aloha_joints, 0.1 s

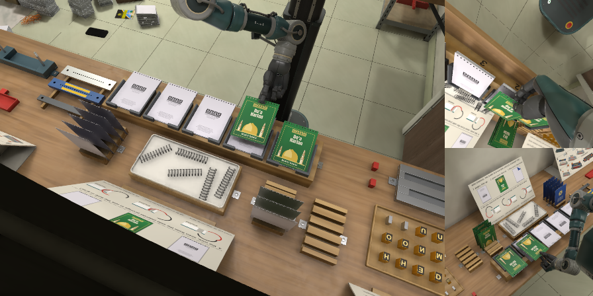R joints 55 16 -133 114 -5 -97 -50, 353 -17 98, 99 1 -10, -10 1 -99, 0, tips 15 41 124, 23 52 125, 7 52 125, -10 43 56, -22 42 51. Torso joints 864. Base. Camera 935 83 817, -46 -18 -87, -38 93 1
[0.958, 0.279, -2.318, 1.986, -0.095, -1.685, -0.866, 0.00, 0.015, 0.041, 0.124, 0.023, 0.052, 0.125, 0.007, 0.052, 0.125, -0.010, 0.043, 0.056, -0.022, 0.042, 0.051, 0.864, 0.000, 0.000, 0.000]

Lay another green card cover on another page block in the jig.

[0.943, 0.281, -2.304, 1.974, -0.099, -1.684, -0.873, 0.00, 0.016, 0.052, 0.120, 0.022, 0.048, 0.123, 0.006, 0.047, 0.122, -0.011, 0.043, 0.056, -0.022, 0.042, 0.051, 0.865, 0.000, 0.000, 0.000]
